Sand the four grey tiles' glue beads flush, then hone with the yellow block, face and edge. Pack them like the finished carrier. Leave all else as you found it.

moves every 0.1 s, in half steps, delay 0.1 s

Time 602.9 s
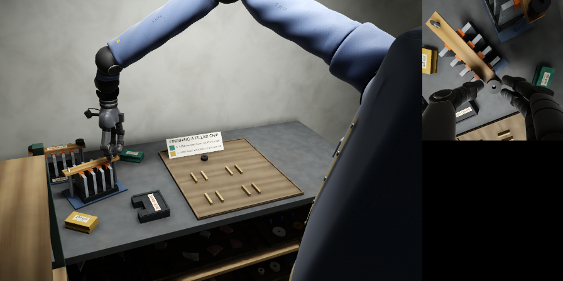C527 R419661536500600500498500600035t500470677i515528678m485528678e513511526

hold
hold
R501496496t500501500m500499500e497518505
R501496496500502500500t500505500i500495500m500495500e500524510
R502498498500504500500e500524510
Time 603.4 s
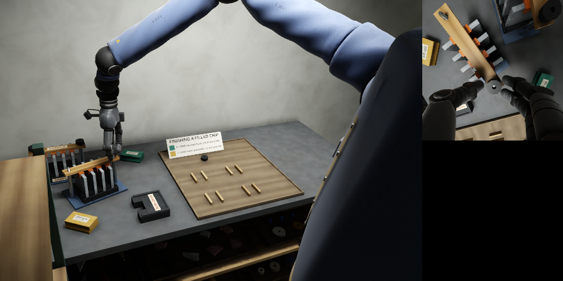C527 R419661535500600500496500600030t500473677i515526678m485526678e514512527

R502496500500506500500t500505500m500495500e500524510
R500496498500508500500t500505500i500495500m500495500e502524510
R502496498500506500500t500505500i500495500m500495500e500526510
R501498496500512500500t500499500m500499500e502532514
R499498496500544500500t500501500i500499500m500499500e505544521
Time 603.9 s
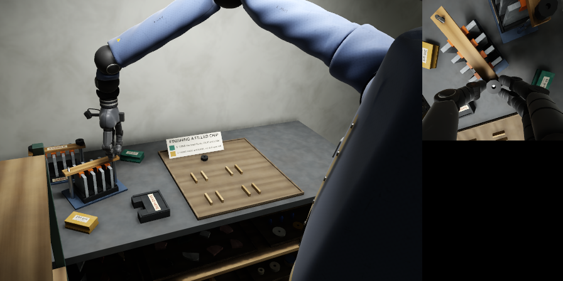C527 R419661535500600500503500600022t500477677i515521678m485522679e516516531

R500498498500576500500t500507497i500496498m500495498
R500498498500594500500t500513495i500492497m500489496
R500498498500602500500t500516494i500489496m500486495
R502498500500606500500
R502496500500606498500m500488496
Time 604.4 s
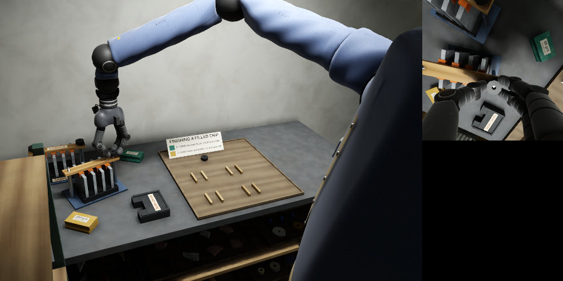C527 R418661536499600500578500562019t500479676i515519677m485521678e520527537

R502496500498606498500
R502496500500604500500
R502496500500600500500
R502496500500592500500e496524501
R502496500500584500500
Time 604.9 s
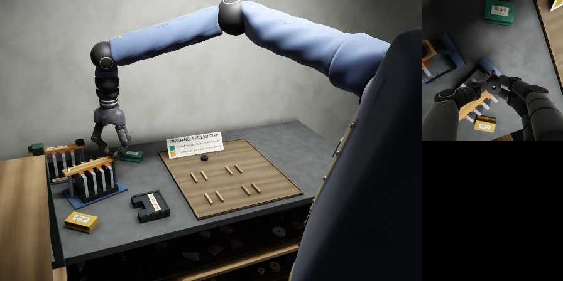C527 R418661536500600500594500465019t500479676i515519677m485521678e522537541

R502496500500588500500
R504496499500594500500e499534504
R504496499500600500500
R504498499498602500500
R504496499498602500500e500530502
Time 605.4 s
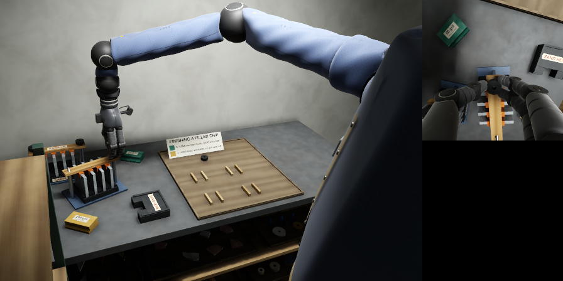C527 R419661537499600500539500408018t500479676i515519677m485521678e524544544

R504498497500600498500
R504496497500598498500
R504498497500596500500
R504498497500596500500
R504496497500598500500e496526501
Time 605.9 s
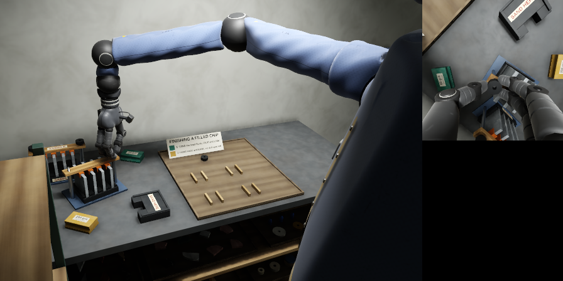C527 R419661536500600500450500413018t500480676i515520678m485522678e525551545

R503498495500598500500
R503498495500598500500
R501496496500598500500
R502498498500598500500e491524495
R502498498498596500500
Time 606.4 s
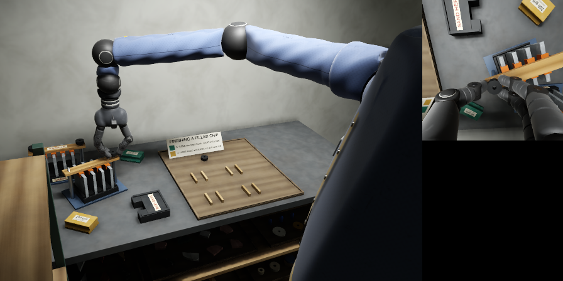C527 R420661536500600500400500497018t500480676i515520678m485521678e526558546

R502498498500594500500e491520495
R502498498500594500500e489510496
R500498498500594500500e489504494
R500498498500584500500e489502494
R502498500500550500500
